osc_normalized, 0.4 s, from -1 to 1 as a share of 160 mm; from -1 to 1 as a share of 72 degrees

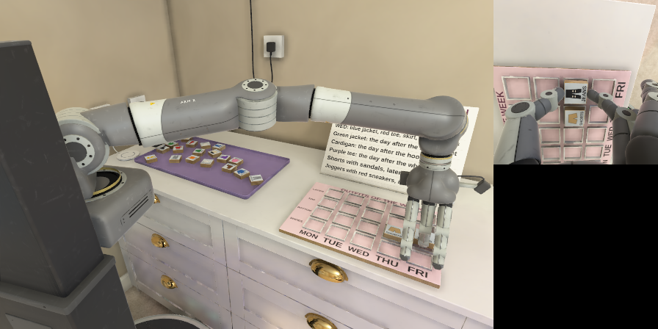R 273 -745 49, -7 -9 -99, -96 29 4, 41, tips 0 -33 176, 30 116 164, 0 31 179, -30 116 164. Base. Camera -382 -500 533, 85 26 -45, 27 -96 -4

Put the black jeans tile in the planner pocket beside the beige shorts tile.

[0.000, -0.003, -0.046, 0.000, 0.000, 0.000, 0.66, 0.000, 0.000, 0.000, 0.000, 0.000, 0.000, 0.000, 0.000, 0.000, 0.000, 0.000, 0.000, 0.000, 0.000, 0.000]
